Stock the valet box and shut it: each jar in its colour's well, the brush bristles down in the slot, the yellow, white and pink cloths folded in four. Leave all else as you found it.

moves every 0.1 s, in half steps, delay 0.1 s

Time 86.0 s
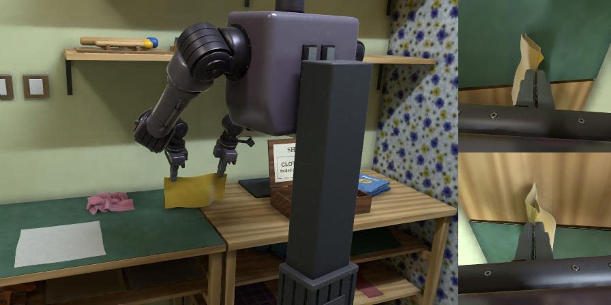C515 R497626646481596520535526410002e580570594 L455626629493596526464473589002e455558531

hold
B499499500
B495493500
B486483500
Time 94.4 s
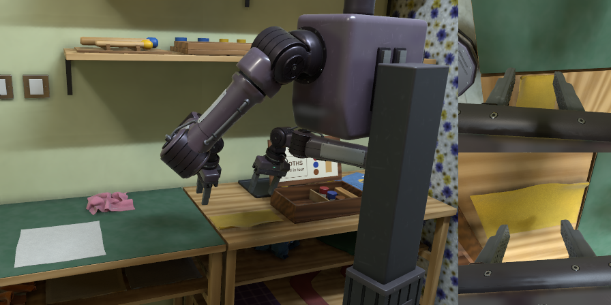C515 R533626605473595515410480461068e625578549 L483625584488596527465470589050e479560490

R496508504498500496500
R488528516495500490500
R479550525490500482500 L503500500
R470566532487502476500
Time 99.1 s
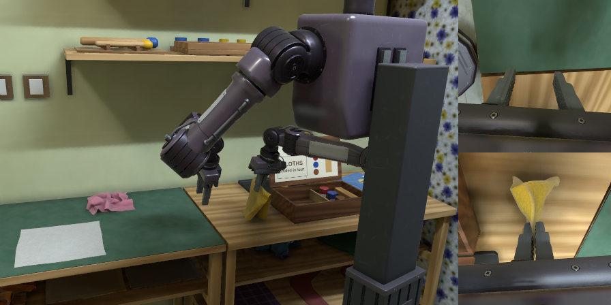C515 R534630624478596516417490446003e616579558 L484625584488596527465471589050e479560490

R526492513506490500500
hold
R501498499
hold
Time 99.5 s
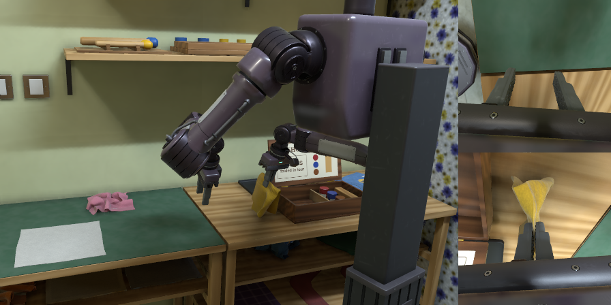C515 R540628628476595519422493438003e620579557 L484625584488596527465470589050e479560490

hold
hold
hold
hold
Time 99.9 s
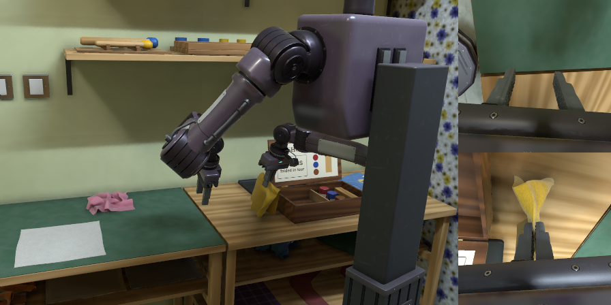C515 R540628628476595519422493438003e620579557 L484625584488596527465470589050e479560490

hold
hold
hold
hold
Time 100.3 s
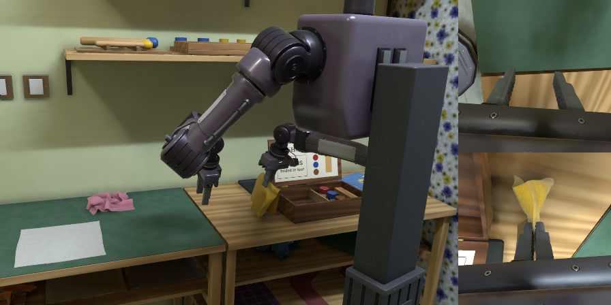C515 R540628628476595519422493438003e620579557 L484625584488596527465471589050e479560490

R501498499501498501500
hold
hold
hold
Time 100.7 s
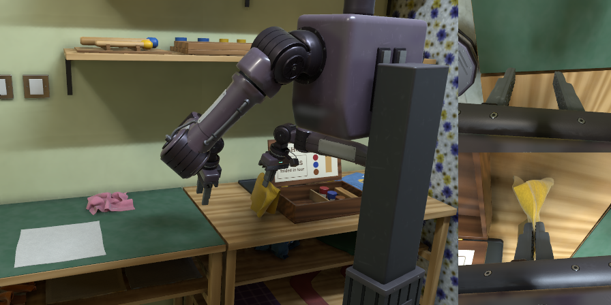C515 R540628628476595519422493437003e620579556 L484625584488596527465471589050e479560490

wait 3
R524506506499500501500
R549514516496500504500
R564518519496498504500
R570520522496498504500
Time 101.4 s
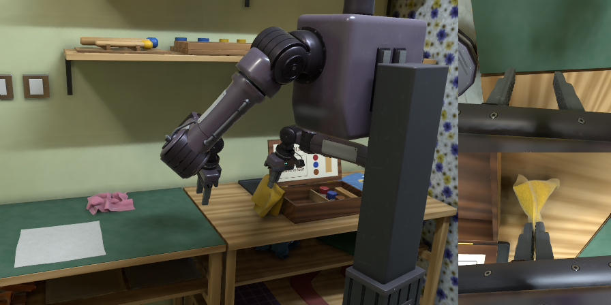C515 R546630630474595517423490437003e619579553 L484625584488596527465471589050e479560490

R573522525496498504500
R570526522
R564528522497500503500
R560530521497500503500e488500513
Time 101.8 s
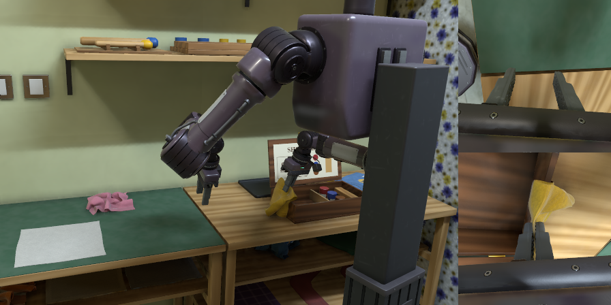C515 R561635635471595514424486437003e614578546 L484625584488596527465471589050e479560490

R557530521497500503500e496502521
R557530524
R556530522497500503500
R554530521
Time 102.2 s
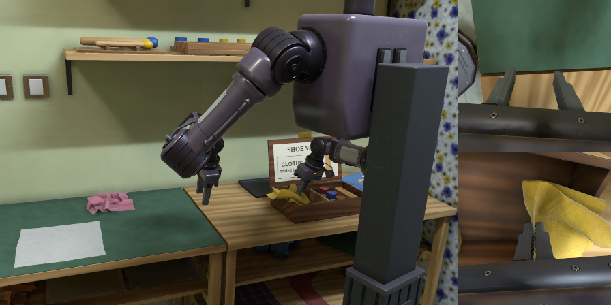C515 R572642640469594513424484437003e612578549 L484625584488596527465470589050e479560490

R554530521497500503500
R554530521499500501513
R547526517500500503500
R539520514
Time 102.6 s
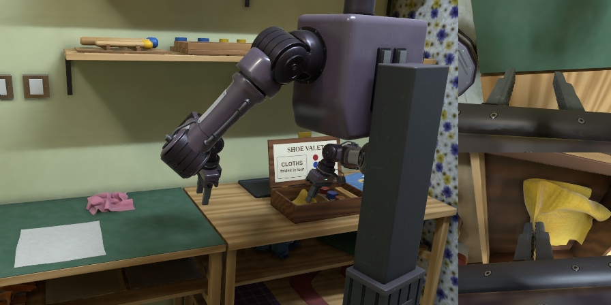C515 R585649645467594511424481437003e612579555 L484625584488596527465471589050e479560490

R521510506499500501500
hold
hold
R499498499
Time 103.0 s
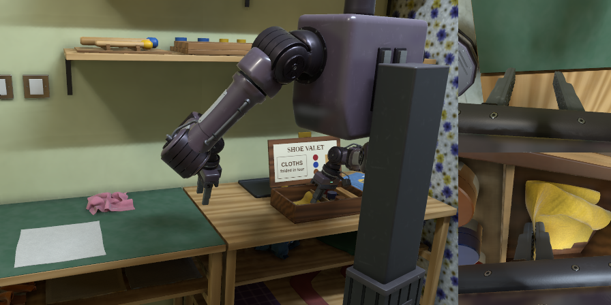C515 R589652647466594510425480438003e613579558 L484625584488596527465471589050e479560490

hold
hold
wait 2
Re513500507
Re524500509
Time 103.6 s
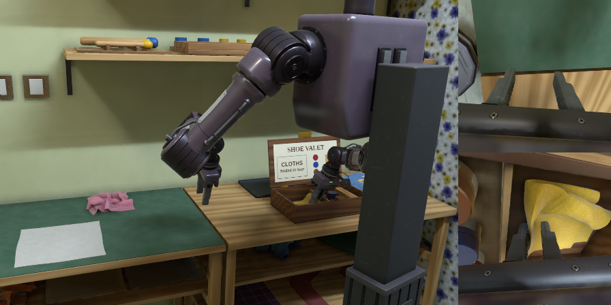C515 R589652647466594510425480438016e613579558 L484625584488596527465471589050e479560490

R504496498e524500509
R511474502e503500508
R517452500
R513450471
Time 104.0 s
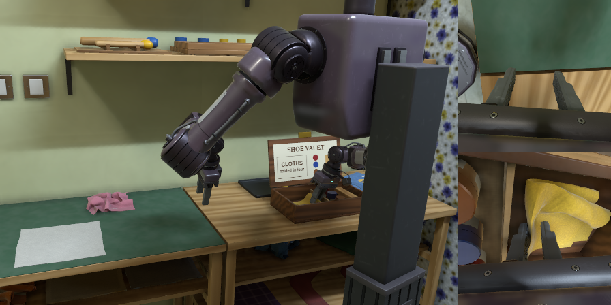C515 R590649647467594510425480438016e617579559 L484625584488596527465471589050e479560490

R508468442
R505508445
R503542462
R504550482
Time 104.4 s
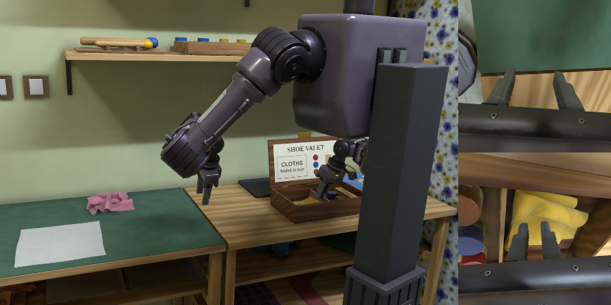C515 R592644639466594510424480438016e613578551 L484625584488596527465471589050e479560490

R503538497
R501520501
hold
hold
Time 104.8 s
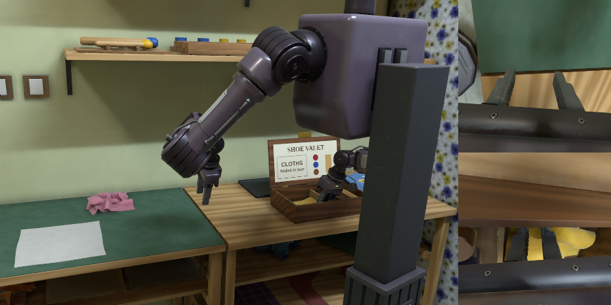C515 R592652637466594510425480438016e619579549 L484625584488596527465471589050e479560490

hold
hold
hold
R497468500500500500492
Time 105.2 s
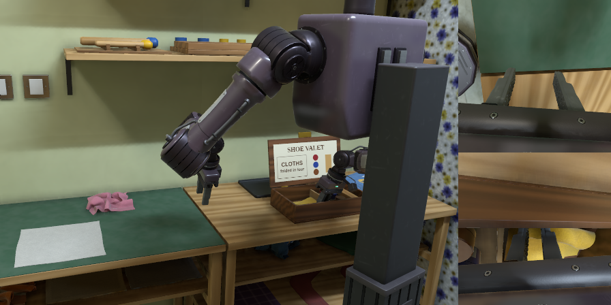C515 R592652636466594510425480438016e619579549 L484625584488596527465470589050e479560490

R487442502501502499492
R463454510501510493484
R437478517501518484500
R416492519501524482500
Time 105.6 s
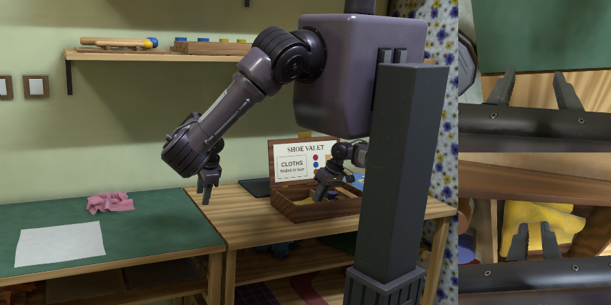C515 R588644638469594512422482440016e615578548 L484625584488596527465471589050e479560490

R409500521502526480500
R417504518502526480500
R431506515502524480500
R449522510502514489500
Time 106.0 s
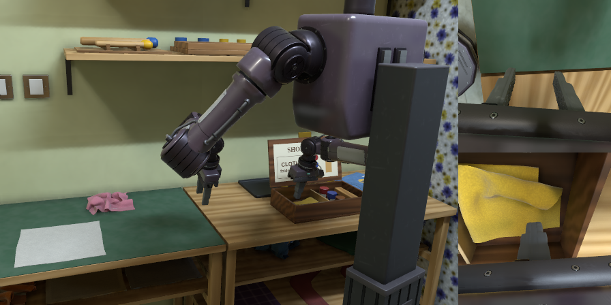C515 R569644642486598517410495456000e624579557 L484625584488596527465471589050e479560490

R466540504
R482540499
R491532497
R497524497
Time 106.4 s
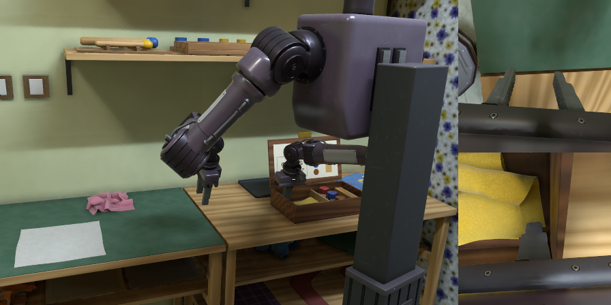C515 R561651644493598518408500462000e623578566 L484625584488596527465471589050e479560490

R501516499
R501508499
R501502499
hold
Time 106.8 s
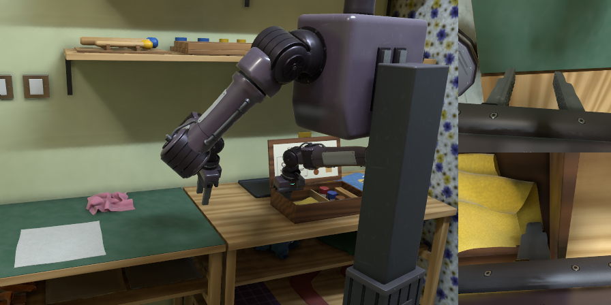C515 R560655644492598518408500461000e622578567 L484625584488596527465470589050e479560490

hold
R509502505
R516502512
R520502516
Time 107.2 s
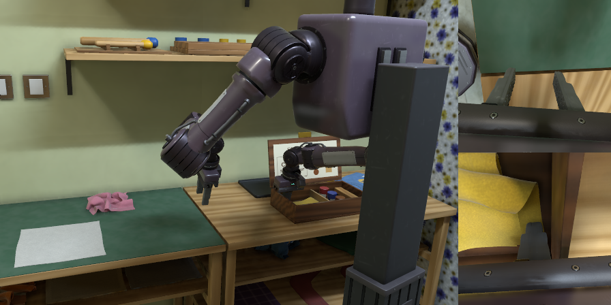C515 R561655645492598518408500461000e622578568 L484625584488596527465470589050e479560490

R519502515
R513498512
R509490508
R504480501
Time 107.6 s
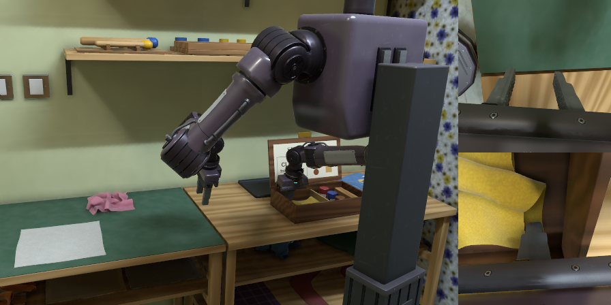C515 R564654648492598518408500461000e622578568 L484625584488596527465470589050e479560490

R501468493
R504450487
R508436486
R510438487
